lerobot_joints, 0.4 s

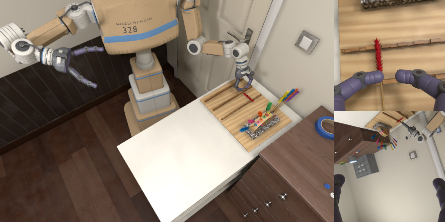R joints 74 67 -29 103 -73 39 6, 405 -251 491, 28 88 -37, -85 41 33, 126, tips 0 -74 146, 0 74 147. L joints 19 0 38 99 -22 -88 82, 450 466 82, 44 10 -89, 17 -98 -3, 14, tips 0 16 130, 0 -15 131. Torso joints 586. Base. Camera 1042 -173 1062, -52 15 -84, 33 94 -4
{"right_j1.pos": 74.0, "right_j2.pos": 66.6, "right_j3.pos": -28.7, "right_j4.pos": 102.7, "right_j5.pos": -72.7, "right_j6.pos": 38.6, "right_j7.pos": 5.6, "right_grip.pos": 100, "right_thumb_x.pos": 0.0, "right_thumb_y.pos": -74.4, "right_thumb_z.pos": 146.1, "right_index_x.pos": 0.0, "right_index_y.pos": 73.7, "right_index_z.pos": 146.7, "left_j1.pos": 18.6, "left_j2.pos": 0.0, "left_j3.pos": 38.4, "left_j4.pos": 98.8, "left_j5.pos": -21.8, "left_j6.pos": -88.4, "left_j7.pos": 82.1, "left_grip.pos": 11, "left_thumb_x.pos": 0.0, "left_thumb_y.pos": 15.7, "left_thumb_z.pos": 130.1, "left_index_x.pos": 0.0, "left_index_y.pos": -15.1, "left_index_z.pos": 130.7, "t1.pos": 585.8, "forward.pos": 0.0, "left.pos": 0.0, "turn_left.pos": 0.0}

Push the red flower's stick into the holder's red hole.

{"right_j1.pos": 74.0, "right_j2.pos": 66.6, "right_j3.pos": -28.6, "right_j4.pos": 102.7, "right_j5.pos": -72.7, "right_j6.pos": 38.6, "right_j7.pos": 5.7, "right_grip.pos": 100, "right_thumb_x.pos": 0.0, "right_thumb_y.pos": -74.4, "right_thumb_z.pos": 146.1, "right_index_x.pos": 0.0, "right_index_y.pos": 73.6, "right_index_z.pos": 146.8, "left_j1.pos": 20.5, "left_j2.pos": 5.7, "left_j3.pos": 35.8, "left_j4.pos": 90.5, "left_j5.pos": -18.2, "left_j6.pos": -100.6, "left_j7.pos": 85.3, "left_grip.pos": 11, "left_thumb_x.pos": 0.0, "left_thumb_y.pos": 15.7, "left_thumb_z.pos": 130.1, "left_index_x.pos": 0.0, "left_index_y.pos": -15.5, "left_index_z.pos": 130.6, "t1.pos": 585.7, "forward.pos": -0.1, "left.pos": 0.0, "turn_left.pos": 0.0}
